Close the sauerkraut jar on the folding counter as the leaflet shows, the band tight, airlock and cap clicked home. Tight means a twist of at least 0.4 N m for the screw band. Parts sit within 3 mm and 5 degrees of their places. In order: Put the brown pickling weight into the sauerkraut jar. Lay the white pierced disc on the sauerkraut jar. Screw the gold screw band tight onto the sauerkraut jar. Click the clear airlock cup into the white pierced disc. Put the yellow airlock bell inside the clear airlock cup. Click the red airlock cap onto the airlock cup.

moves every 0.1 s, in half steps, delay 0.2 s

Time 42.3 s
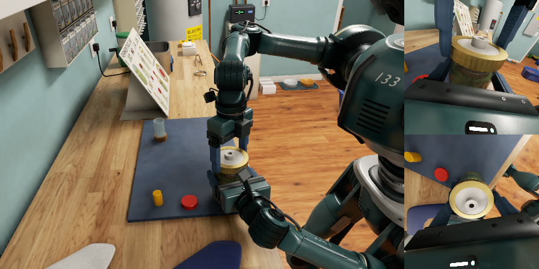C532 R511609396499600498572502570090e527556470 L511618401470508595595501530085e596643337

R498500502502516500500
R498500502500516500500
R498500504500516498500
R498500504502516498500
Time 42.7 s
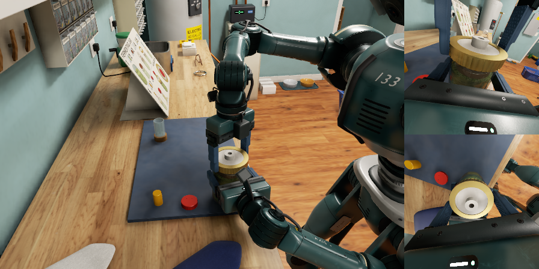C532 R511609396499600498579502562090e527555470 L511618401470508595595501530085e596643337

R500500502502516500500
R500500502502516500500
R498500504502518498500
R500500500500500500500 L500500500500500500500
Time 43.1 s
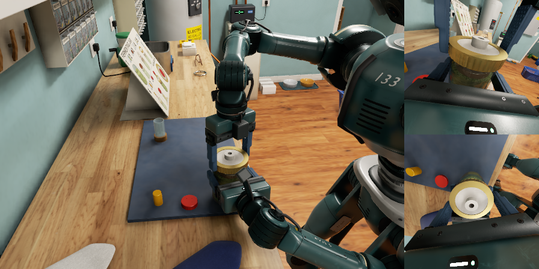C532 R511609396498600498585502553090e527555470 L512618401471508595596501529085e596643337

hold
hold
hold
hold
